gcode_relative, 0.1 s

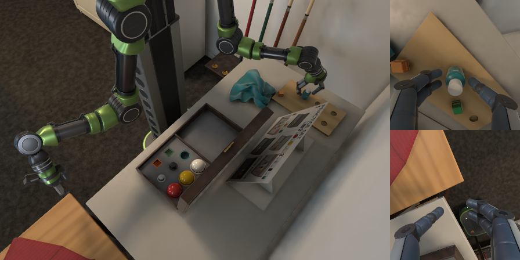R 62 -670 133, 0 0 -100, -94 34 0, 42, tips 0 -30 145, 12 29 146, -12 29 146. L 514 391 55, 0 0 -100, 79 61 0, 48, tips 0 33 146, 12 -32 147, -12 -32 147. Base. Camera 683 -572 1120, -35 36 -86, 74 67 -3

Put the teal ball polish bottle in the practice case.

T1 G91 G1 X0.0 Y0.0 Z0.0 A0.0 B0.0 C0.0 S42.2
T2 G91 G1 X0.0 Y0.0 Z0.0 A0.0 B0.0 C0.0 S37.8
T2 M100 (thumb) 0.0 -7.3 -0.2
T2 M100 (index) 0.0 8.1 0.1
T2 M100 (middle) 0.0 8.1 0.1
